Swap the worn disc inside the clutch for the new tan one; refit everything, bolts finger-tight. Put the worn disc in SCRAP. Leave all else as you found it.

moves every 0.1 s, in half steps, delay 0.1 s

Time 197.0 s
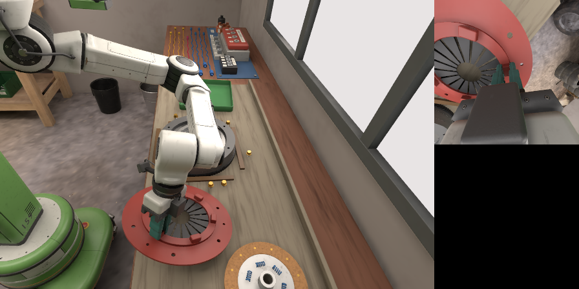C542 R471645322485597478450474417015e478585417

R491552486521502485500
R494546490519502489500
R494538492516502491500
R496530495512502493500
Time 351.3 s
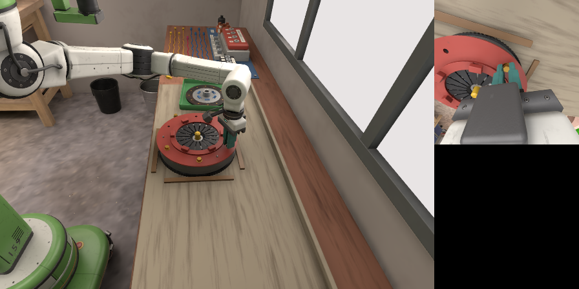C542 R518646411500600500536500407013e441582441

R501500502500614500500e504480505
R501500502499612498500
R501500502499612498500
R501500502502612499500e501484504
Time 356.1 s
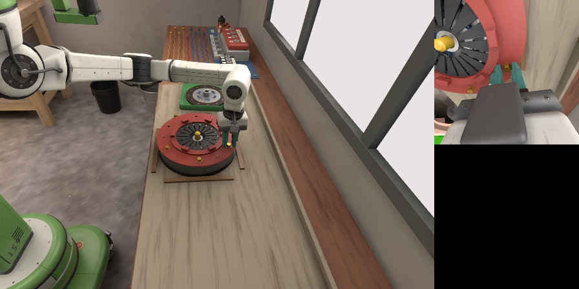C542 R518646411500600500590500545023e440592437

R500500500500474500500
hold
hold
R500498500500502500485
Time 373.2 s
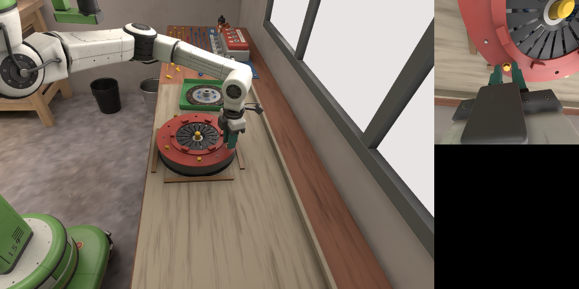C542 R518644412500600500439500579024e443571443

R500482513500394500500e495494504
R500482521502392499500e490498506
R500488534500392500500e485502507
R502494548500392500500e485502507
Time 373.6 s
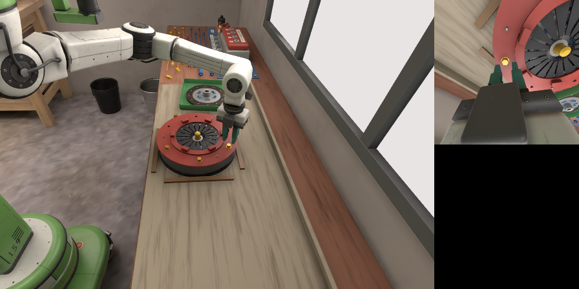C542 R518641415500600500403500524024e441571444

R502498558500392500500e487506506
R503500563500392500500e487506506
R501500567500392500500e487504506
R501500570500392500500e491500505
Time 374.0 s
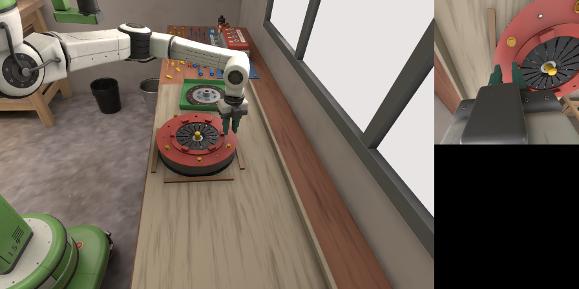C542 R519641429500600500420500441024e438572445

R503498568500392500500
R503498568500392500500
R503500568501392502500
R501500570501392502500e502500499
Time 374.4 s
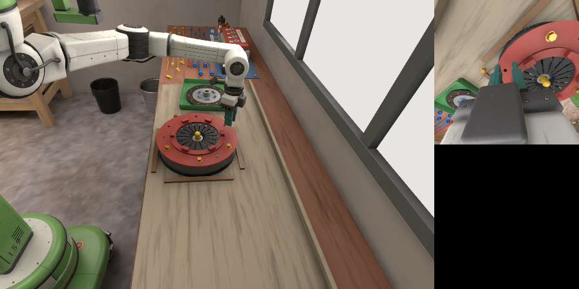C542 R519641442500600499475499403024e437573445

R501500567500392500500e504496499
R503500566502392499500
R504508554502392499500
R501518541500392500500
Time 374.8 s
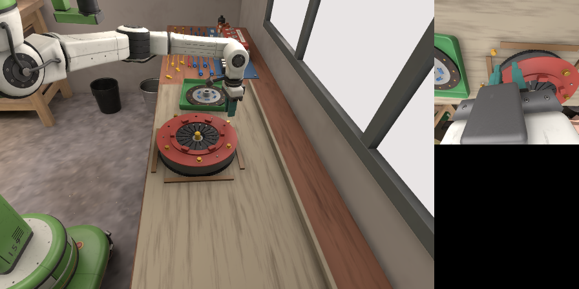C542 R520642457500600500559500419024e439573444

R500526531500392500500e509512492
R501532523500392500500e511514491
R500538513501392502500e507516489
R500540503500396500500
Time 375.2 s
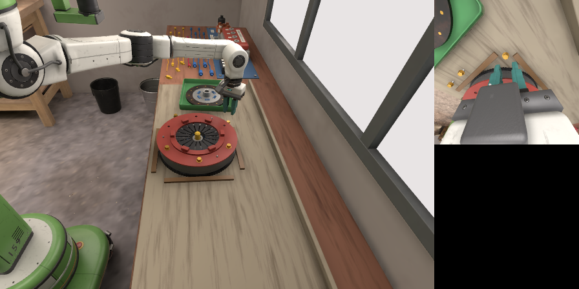C542 R520647462500600499597500475024e441577442

R500534500502414499500
R499528498502436499500
R500522500500464500500
R500516500
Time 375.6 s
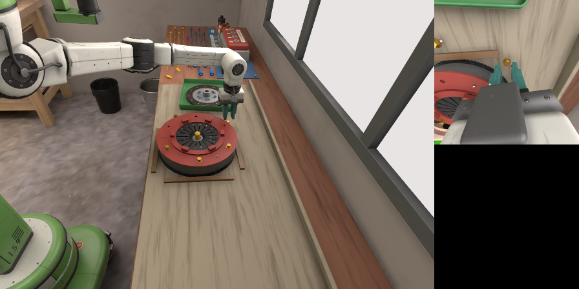C542 R520654462500600500595500530024e442581441

R500508500
hold
hold
hold
hold
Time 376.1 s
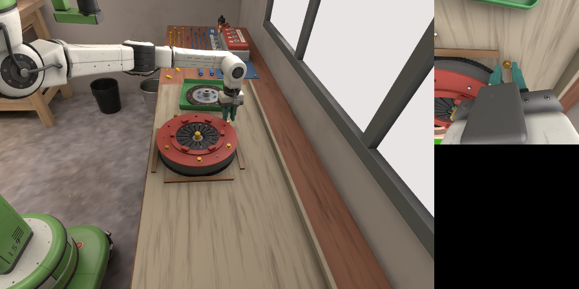C542 R520656462500600500595500532024e442581441

R500506500
R500514500
R500516500
R498512501
R500508500
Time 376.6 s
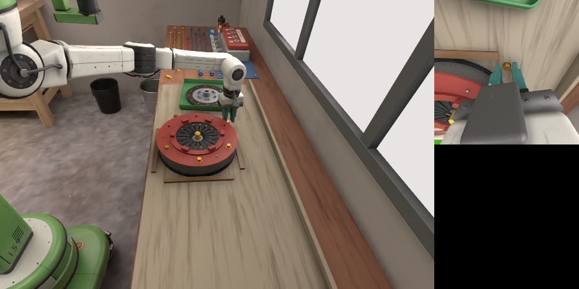C542 R520659462500600500595500532024e442583440

hold
hold
R500498500500500500484
hold
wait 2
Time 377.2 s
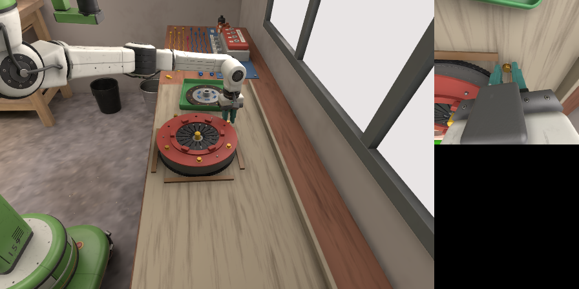C542 R520659462500600500595500532024e443583439

hold
hold
hold
hold
R499486498
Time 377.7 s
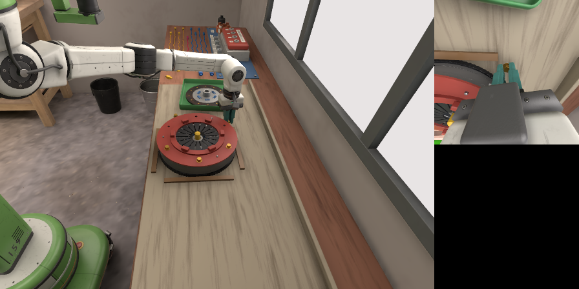C542 R520659462500600500595500532013e443583439

R499470498
R498450501
R498436501500498500500e490464516
R500428500500482500500e493458516
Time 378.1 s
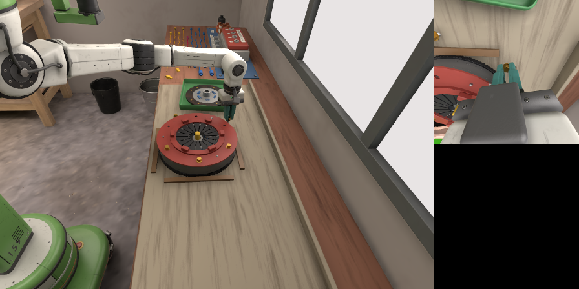C542 R520648462500600500594500534013e441579442

R499430496501462502500
R495440478500438500500
R488452458500420500500
R480474433500412500500e470502514
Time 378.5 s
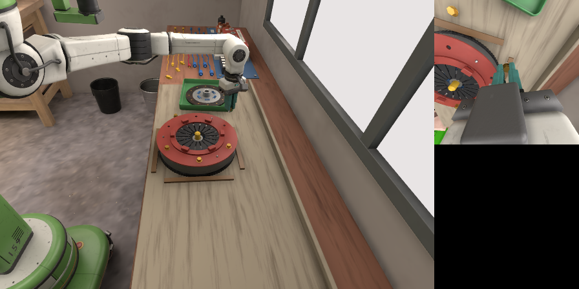C542 R519637458500600500574500568013e437574445

R479492416500414500500e472512510
R481506427498428501500e478516505
R486514452498446501500
R492520478498470501500
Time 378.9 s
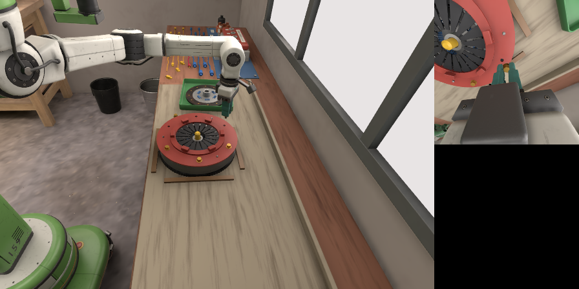C542 R515638444500600500531500595013e433576447

R498522491
R499516498
R500506500
hold
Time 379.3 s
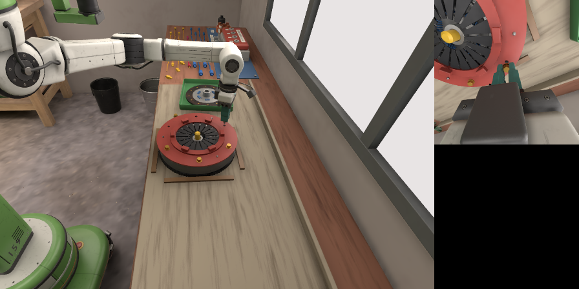C542 R515641443499600500526500596013e433578446

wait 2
R500500500
R500504500
R502508499
R502510499
R500510500
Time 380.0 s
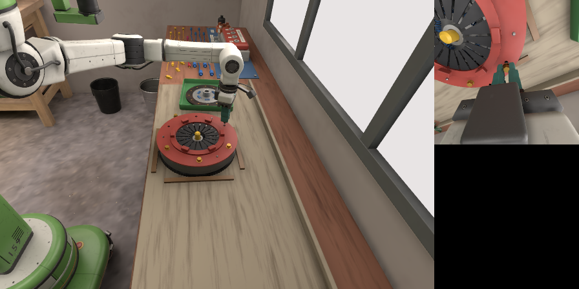C542 R515642443499600500526500596013e433579446

R498510501
R500510500
R499510498
R499510498
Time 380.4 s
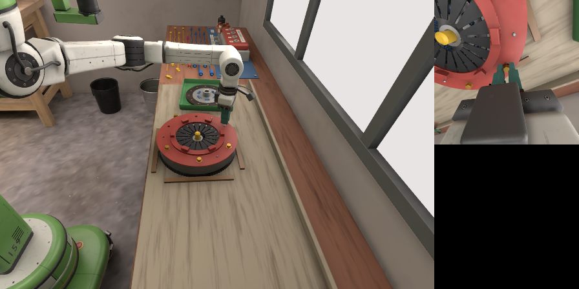C542 R515645443499600500527500596013e433580445

R500508500
R500506500
hold
hold
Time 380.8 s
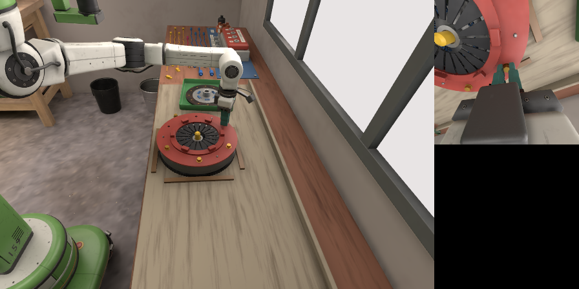C542 R515646443499600500527500596013e433581445

R500502500502544499500e500492503
R500502500502590499500
R500502500500612500500e501484504
R500502500500612500500
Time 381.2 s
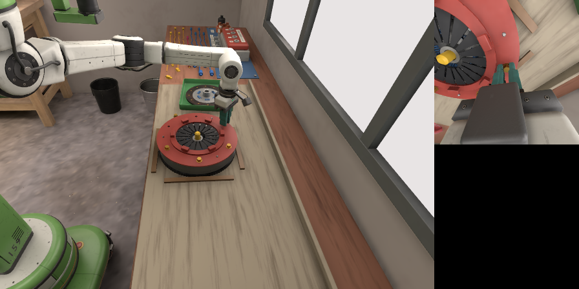C542 R515646443500600500577500564013e433579446

R500502500500614500500
R500502500500614500500e504490502
R500502500500614500500
R500500500500614500500
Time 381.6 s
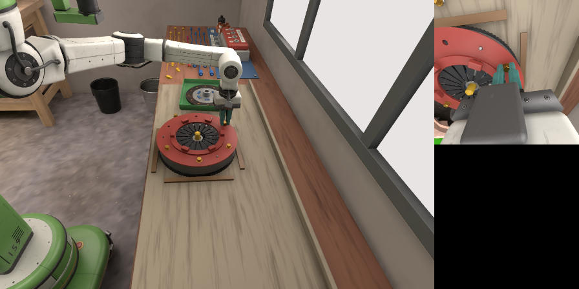C542 R515646443500600500599500488013e433577446

R500500500500614500500e504490502
R500500500500614500500
R500500500500612500500
R500500500500612500500e504488502
